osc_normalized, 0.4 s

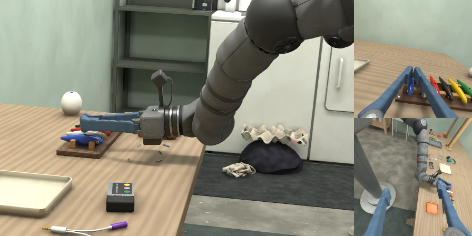R 396 -222 308, 2 79 -61, 91 24 34, 124. L 725 -2 65, 99 -1 -10, -1 -100 0, 2. Camera 439 1130 362, 9 -97 -23, -99 -10 6

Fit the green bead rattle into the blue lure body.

[0.000, 0.000, 0.000, 0.000, 0.000, 0.000, -1.00, -0.004, 0.004, -0.032, 0.000, 0.000, 0.000, 0.99]
